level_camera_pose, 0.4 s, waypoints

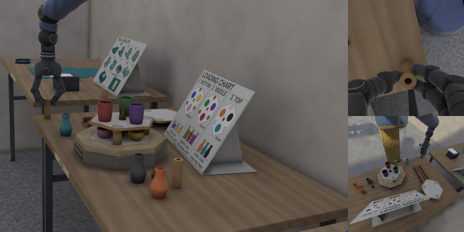R -501 430 1783, 0 100 0, -99 0 -13, 17, tips 0 -20 176, 15 19 177, -15 19 178. Base. Camera 507, 2 25 97, 100 -7 0
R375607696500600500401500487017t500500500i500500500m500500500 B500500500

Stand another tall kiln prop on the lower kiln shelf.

R375600695500600500401500487002t500507498i500495499m500493498
